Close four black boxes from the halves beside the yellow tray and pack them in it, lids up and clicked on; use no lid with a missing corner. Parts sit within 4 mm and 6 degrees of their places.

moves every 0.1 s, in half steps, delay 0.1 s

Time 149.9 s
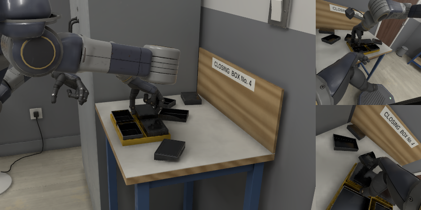C522 R487623535501600500596499529067t515504624i524586625m507586625r490543556l478542551e499562458 L420614533500562422400500499077t515499624i524408625m506408625r490460566l479461560e354614517

R500468498t500498500r500496504l501498505
R502466500500498500500t500498500i500504500m500504500r500499505l500499503
R510470519500486500500t500496500i500505500m499506500r500499503l501498503e504476502
R524476544500472502500r500500502l501498503
R539482574500458502500r500500502
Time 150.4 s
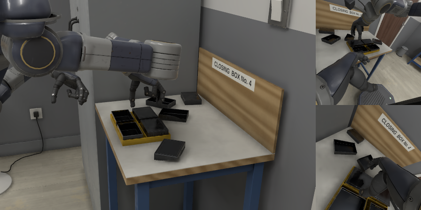C522 R488615537501600501594499534079t515499624i524594625m507594625r490541561l478540555e499558458 L420614533500562422400500499077t515499624i524408625m506408625r490460566l479461560e354614517

R549486593500446500500r500500502
R551494597500442500500r500500502l500500502e490490519
R549502593502444500500r500500502e483498529
R543504578502452500500r500500502e476510536
R534508562502462500500r500500502l500501501e475510534
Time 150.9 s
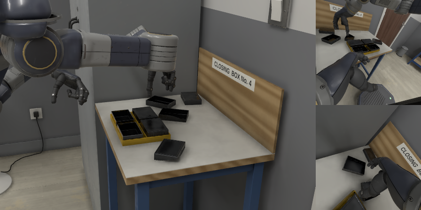C522 R501613561500600499568501573084t515497624i524596625m506597625r490540564l478538559e497555464 L420614533500562422400500499077t515499624i524408625m506408625r490460566l479461560e354614517

R522508540502474498500e477512528
R512504523502486498500e484508517
R503504508502494500500
hold
hold
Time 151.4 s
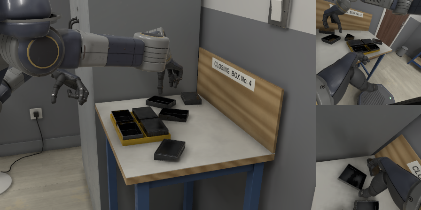C522 R507615572500600500551500586084t515497624i524596625m506597625r490540566l478539560e492557470 L420614533500562422400500499077t515499624i524408625m506408625r490460566l479461560e354614517

hold
hold
R498536498t500503500i500497500m500497500
R498568498t500506501m500498500
R500562498t500503500m500497500
R500538498t500505500i500497500m500498500
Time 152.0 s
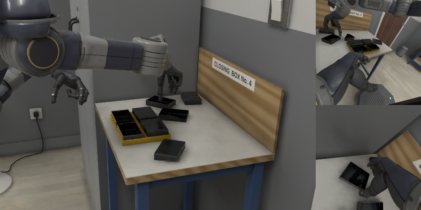C522 R507623572500600500551501586079t515500624i524594625m506595625r490540566l478539560e491561471 L420614533500562422400500499077t515499624i524408625m506408625r490460566l479461560e354614517

R498518496t500502500i500496500m500497500
R498506496t500509500i500488500m500489500
Rt500511500i500487500m500488500
Rt500511500i500494500m500488500
Rt500504500i499499500m500501500
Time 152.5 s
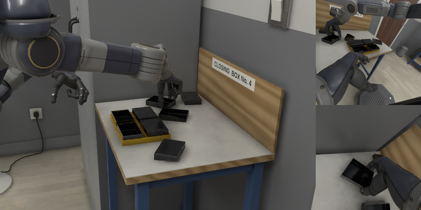C522 R507629572500600500551500586064t515506625i524585625m506585625r490540566l478539560e489564471 L420614533500562422400500499077t515499624i524408625m506408625r490460566l479461560e354614517

Rt501510500i499497500m500500499r500500497l501500498
Rt501515499i499494500m500497499
R498494498m500495499r500500497l501501497
R498466498t500515499i499490500m500492499r500500497
R499436494502500502500l501500498e517468490 L502498498t500504500i500496500m500496500e496498504
R494426481509502511500r500500497l500500498e533470467 L514488501494494499500e493496511
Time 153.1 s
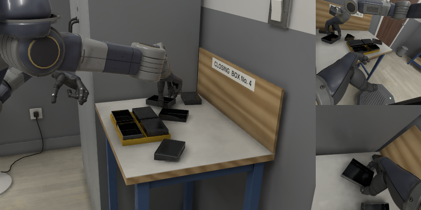C522 R507626572500600500551500586062t515509624i524586625m506586625r490541562l479540556e490563471 L420614533500562422400500499077t515499624i524408625m506408625r490460566l479461560e354614517

R487432465516506524500t501514499l500500498e544488442 L530474505484486498500e490494519
R481438442524508540500r500501497l500500498e551516406 L552460507474476496500e483492527
R473444425533510553500e548542378 L569448511468468495500e483492527
R470450419541512558500r500501498l500501498e531564366 L575446511465464493500e507504509
R468454419543514558500e507580368 L575448511465464489500e532516483
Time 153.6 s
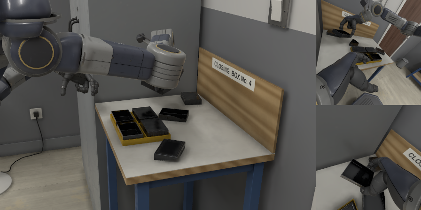C522 R501608561473594519556500583061t515508624i523585626m506585625r490541558l479540553e502563450 L432605536516547413402500483085t515503624i524404625m506404625r490460566l479461560e351612523

R466462418543512558500e480594376 L575452511465462487500e543520468
R463468420545512557500t501515499r499501499l500501499e453604383 L575456511465462485500e536514463
R463474420547512555500e426614392 L575460511467464483500e517506469
R463476422547512553500 L575464511470464481500e500500480
R464482430544510548500 L567472510474466481500e491496487
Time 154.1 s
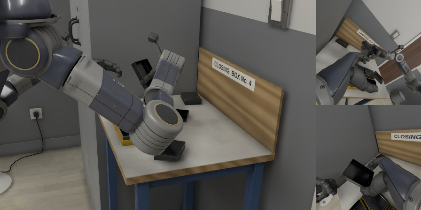C522 R491597541437553557566499575061t515508624i523585626m506585625r490542556l478542551e494589416 L455591539549513414413501450085t515503624i524404625m506404625r490460566l479461560e359616516

R467488441538510540500 L557478509478470482500e493496493
R476492460528506527500 L542486506485478487500
R484496478517502516500 L524492502491488491500
R491500491507500509500 L510496501496494496500
R496500498
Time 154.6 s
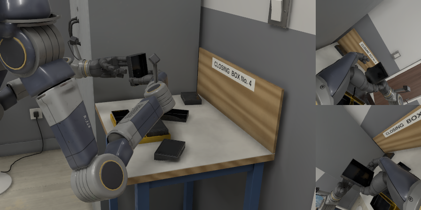C522 R484591527432512572573499569061t515508624i523585626m506585625r490542556l478542551e466610405 L469585542568490427427501432085t515503624i524404625m506404625r490460566l479461560e358615514

hold
hold
hold
L523496472496500498500t500497500i500501500m500501500
L545492448492498497500t500492501i499504501m500503500r500500499l500500499
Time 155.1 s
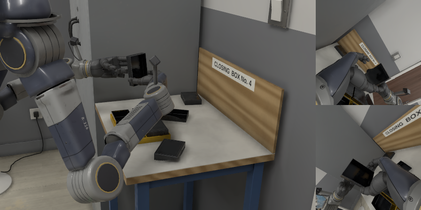C522 R484591527431510572572499569061t515508624i523585626m506585625r490542556l478542551e465610406 L470585541569490428428502431084t515503624i524404625m506404625r490460566l479461560e357615514

L541492452494498497500t500498500i500501500m500501500r500499500l500501500
L525494470t500494501i500504500m500504500r500500499l500500499
L511496485t500495500i500505500m500507500r500500501l501500500
L503498494t500490500i500511500m500512500
Li500511500m500512500
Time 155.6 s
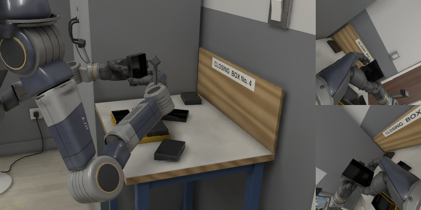C522 R484591527431510572572499569061t515508624i523585626m506585625r490542556l478542551e465610406 L479583532569486429428500430069t515494625i524410626m506411625r490460566l479461559e359616516

Lt500504500i500510500m500506500
Lt500497500i500498500m500501500r500500499
Lt501489500i499499500m500502499r500500497l500500498
Lt501483499i499501500m500504499
Lt501486499i500504500r500500497l501500497
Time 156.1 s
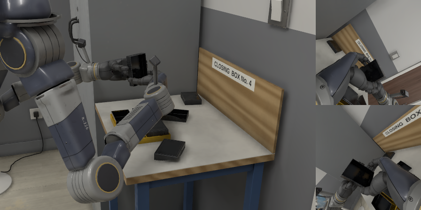C522 R484591527431510572572499569061t515508624i523584626m506585625r490542556l478542551e465610406 L479583532569486429428500430063t515492625i523415626m507415625r490460564l479461558e359616516

Lt500486499i500507500m500508499r500500497
Lm500509499r500500497l501500498
Lr500500497l500500498
Lr500500497l500500498
R498498498t501511500i500494500m500496500
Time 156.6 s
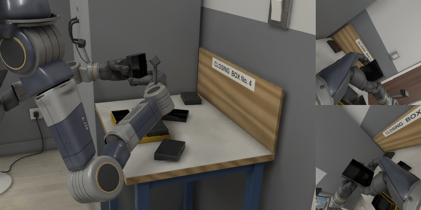C522 R484591527432510572572499569061t515508624i523584626m506584625r490542556l478542551e465610406 L479583532569486429428500430061t516491625i524415626m507416625r490460560l479461554e359616516

Rt500504500i500498500m500499500 Lr500499498l500499498
R500498496t500499500i500501500m500501500
Rt500498500i500502500m500502500
R503498494t500497500i500503500m500503500 Lr499499499l500499499
R520496476t500496500i500504500m500504500
R538494455t500492500i500508500m500508500r500500502l500499501 L498500498502502500500
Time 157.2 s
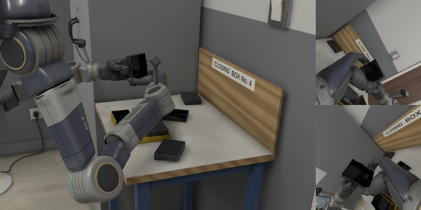C522 R484591527431510572572499569066t515506624i524587626m506587625r490542556l478542551e465610405 L479583532569486429428500430061t515492625i524415626m507415626r490459558l479459552e359616516

R542494440498502498500r500498506l501497503 L496504496511504509500r500499499l500499499
R537496433496504496500r500500505l500499504e489494467 L492510495522508518500
R527498426493504493500r500500503l500499503 L488518495536512528500
R520500420489504491500r500500502 L486528495547514535500
R516502419489504491500r500500502l501500502 L484530496551514537500
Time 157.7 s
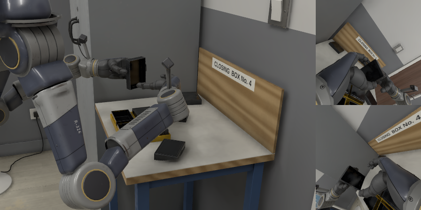C522 R495590510434514574574499567082t515498624i524595626m506595625r490542562l478540555e462609398 L478587531565507424424502435062t515492625i524415626m507415626r490458556l478458551e364617515

R515502423489504491500r500500502e473492463 L484532496553514537500
R513502425489504489500r500500502l501500502e475488463 L487534493555514535500
R513504425489506489500l500500502e475490465 L487534491557516534500
R513504423489506491500 L485536491557516530500
R513502423489504493500r500499501l500500501 L485536491560514528500
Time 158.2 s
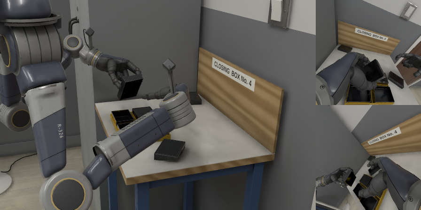C522 R500592489440528575578499563082t515498624i524595626m506595625r490541565l479539558e453607388 L473598530543563435415505448062t515492625i524415626m507415626r490458556l478458551e385619512

R513500425489504491500 L485538489560514526500
R513502425487506491500l501500501e483482468 L485540489560514524500
R513502429489506493500e485480468 L485540491558514522500
R510502437491504493500 L487536491553514517500
R508502455492502495500 L491526493537510510500
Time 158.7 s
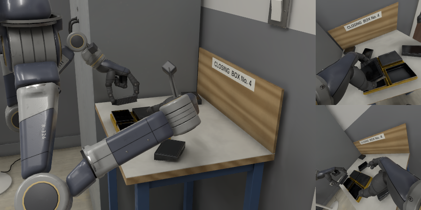C522 R504593468447541574581500558082t515498624i524595626m506595625r490540566l479539560e447604380 L469610529518596477407509464062t515492625i524415626m507415626r490458556l478458551e386620512

R504500474494502497500 L492516495524504506500
R499498490 L496508500510502503500
R498498498 L498502502
hold
hold
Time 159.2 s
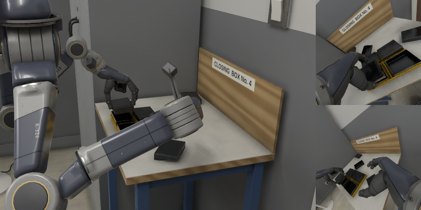C522 R506594460449545574582500557082t515498624i524595626m506595625r490540566l479539560e445602377 L467614529511599496405510471062t515492625i524415626m507415626r490458556l478458551e382620513

Lt501485499r500499499
hold
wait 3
R496498504 L496500502
hold
hold
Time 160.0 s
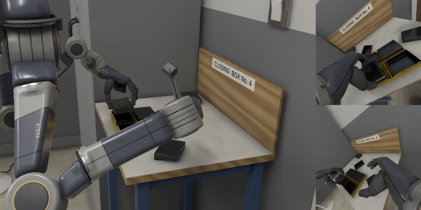C522 R506594461449545574582500557082t515498624i524595626m506595625r490540566l479539560e445602377 L467615529511599496405510471062t516492625i524415626m507415626r490457556l478458551e381620513

hold
L496512502502498498500
L492526501
L492524499500498498500
L496514500
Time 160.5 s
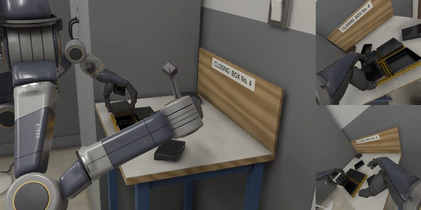C522 R506594461449545574582500557082t515498624i524595626m506595625r490540566l479539560e445602377 L466618529512599497405511470062t516492625i524415626m507415626r490457556l478458551e377619516

L502508498
R498500500 L506502497
L509500495
L509500495502502502500
L506504497503500508500
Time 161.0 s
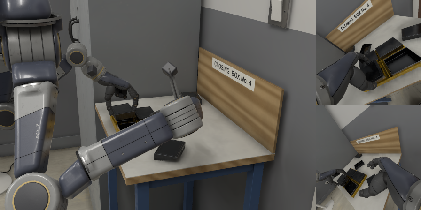C522 R506594461449545574582500557082t515498624i524595626m506595625r490540566l479539560e445602378 L468620528513599497405511469063t516493625i524415626m507415626r490457556l478458551e375619516

L504506498505500515500
L502508498505500515500
L502506498503500512500
hold
L498500502
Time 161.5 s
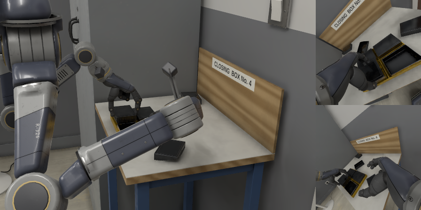C522 R506594461449545574582500557082t515498624i524595626m506595625r490540566l479539560e445602378 L470621527501600500405501470063t516493625i524415626m507415626r490457556l478458551e384620513

hold
hold
L498500500t500488500i500505500m499506499
L498502500t500496500i500502500m500502500
Lt500501500i500499500m500499500
L498498502t500502500i500498500m500498500
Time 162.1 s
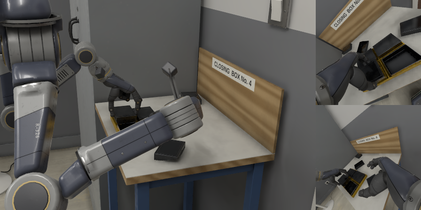C522 R506594461449545574582500557082t515498624i524595626m506595625r490540566l479539560e445602378 L469622527501600500405501470064t516494625i524415626m506415626r490457556l478458551e384620513

L498490502t500503500i500496500m500497500
L498480502t500503500i500496500m500496500
L498472500m500495500r500501502l500501501
L500472502t500504500i500496500m500494500r500501504l500502504
R498498500500498498500 L509478511t500505500i500494500m500494500r500502507l501503504e538494480
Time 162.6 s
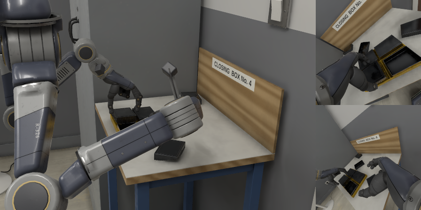C522 R506594461449545574582500557082t515498624i524595626m506595625r490540566l479539560e445602378 L469618528501600500405501470073t516498625i524410626m507409626r490458556l478458551e388619511

L526484527500502500500l501501505e551490475
R498500500 L555486555500506500500r500500502
R498500500 L581486582500508500500r500500502l500500503
L592488591500508500500r500500502
R498498500 L594490593500508500500l500500502
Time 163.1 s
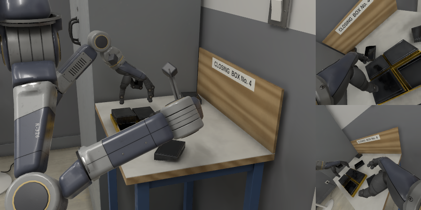C522 R506594460449545573582499557082t515498624i524595626m506595625r490540566l479539560e446602378 L481614539501600500404501473084t516503625i524404626m507404626r490459563l479460557e407615506

L592492593502508498500r500500502
L590496591502508498500
R496498500 L588502589500508498500
L586504587500506498500e567438555
L583508582502506498500e557436558
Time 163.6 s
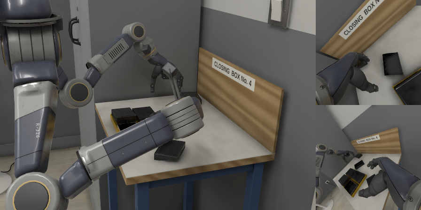C522 R506594460449545573582499557082t515498624i524595626m506595625r490540566l479539560e445602377 L507612564500600499402500481084t516503625i524404626m507404626r490459566l478461559e434600517

L575508575502506498500e544436562
L564508564502506498500
L551508553
L535506535500502498500
L518504520
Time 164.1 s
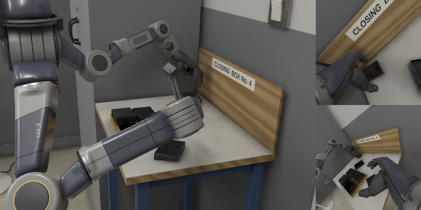C522 R506594460449545573582499557082t515498624i524595626m506595625r490540566l479539560e445602377 L528615584499600500401499487084t516503625i524404626m507404626r490459566l478461559e446580536

L507502509
hold
Lm499499499
hold
L498502498
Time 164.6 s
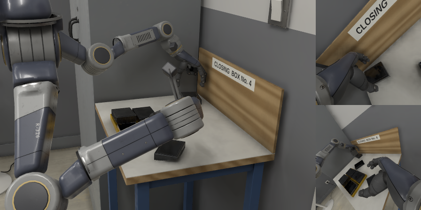C522 R506594460449545573582499557082t515498624i524595626m506595625r490540566l479539560e445602377 L530615586500600500401500488083t516503625i524404626m507405626r490459566l478461559e446579537

L501516492
L503534486500500500500m500497500
L503544488
L501542494
L498540498
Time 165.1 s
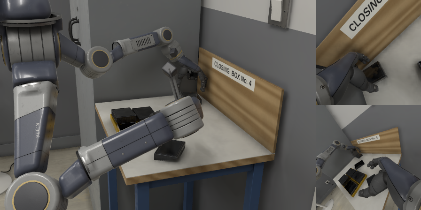C522 R506594460449545573582499557082t515498624i524595626m506595625r490540566l479539560e445602377 L531621584501600500401501488084t516503625i524404626m506404626r490459566l478461559e445582535

L498540500t499496500i500502500m500503500
L498526502t499489500i500510500m500511500
L498510500t500489500m500511500
Lt500490500i500509500m500512500
Lt500502500i500509500m500500499
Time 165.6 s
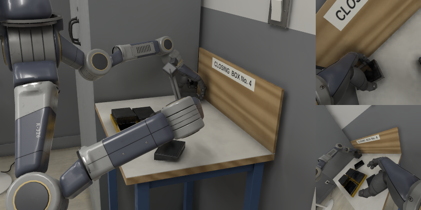C522 R506594460449545573582500557082t515498624i524595626m506595625r490540566l479539560e445602377 L531629584500600500401500488066t515494625i524412626m507413626r490459566l478461559e444583536

Lt500498500i500498499m500501499
Lt500490500i499498500m500503499r500500498l501500498
Lt501483500i499501500m500506500r500500497
Li499505500m500507499r500500497l501500497
Lt500487499i500507500m500509499r500500497
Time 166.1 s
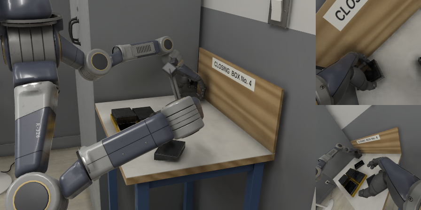C522 R506594460449545573582499557082t515498624i524595626m506595625r490540566l479539560e445602377 L531629584500600500401500488064t515492625i523413626m507413625r490459564l479460558e444583536

Lm500510499r500500497l500500498
Lr500500497l500500498
L498494500r500500497l500500498
L498466500
L496438498m499508499r500499497l500499498
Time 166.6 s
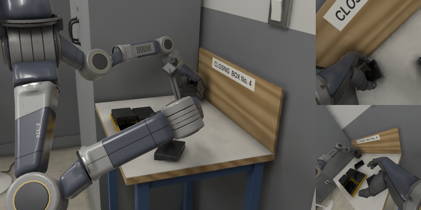C522 R506594460449545573582499557082t515498624i524595626m506595625r490540566l479539560e445602377 L531628584500600500401500487062t515492625i524415626m507415625r490460559l479460554e444583536

L487436485
L475452467502498500500
L461468444502496498500m500508499r499499499l500499499e487540443
L451478425e475552429
L440488410502496498500
